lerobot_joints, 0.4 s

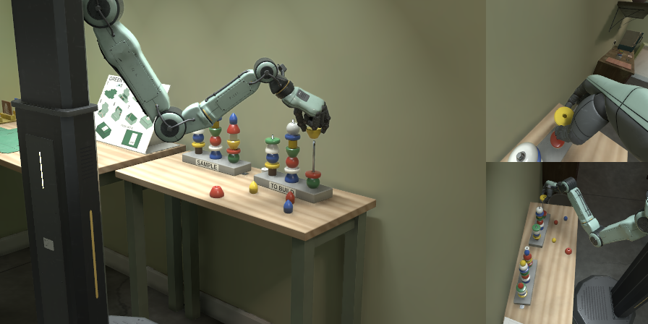R joints 50 23 103 3 -82 36, 536 -470 242, 43 10 -90, 22 -97 0, 28, tips 20 23 149, 20 86 150, 8 54 76, -13 52 68. Torso joints 677. Camera -1238 -1545 738, 76 59 -28, 61 -79 0
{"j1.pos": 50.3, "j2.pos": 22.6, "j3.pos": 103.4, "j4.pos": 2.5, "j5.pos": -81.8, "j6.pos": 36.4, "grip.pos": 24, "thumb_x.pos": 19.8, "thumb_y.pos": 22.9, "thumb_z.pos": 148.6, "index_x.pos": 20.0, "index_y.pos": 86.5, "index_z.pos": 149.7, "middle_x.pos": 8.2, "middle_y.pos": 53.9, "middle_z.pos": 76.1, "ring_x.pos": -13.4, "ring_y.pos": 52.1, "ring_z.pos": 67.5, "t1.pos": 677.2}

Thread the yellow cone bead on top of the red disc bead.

{"j1.pos": 49.5, "j2.pos": 22.3, "j3.pos": 101.9, "j4.pos": 1.9, "j5.pos": -79.9, "j6.pos": 37.0, "grip.pos": 12, "thumb_x.pos": 20.5, "thumb_y.pos": 38.3, "thumb_z.pos": 146.3, "index_x.pos": 21.9, "index_y.pos": 71.6, "index_z.pos": 146.7, "middle_x.pos": 8.2, "middle_y.pos": 53.9, "middle_z.pos": 76.0, "ring_x.pos": -13.4, "ring_y.pos": 52.2, "ring_z.pos": 67.6, "t1.pos": 677.3}
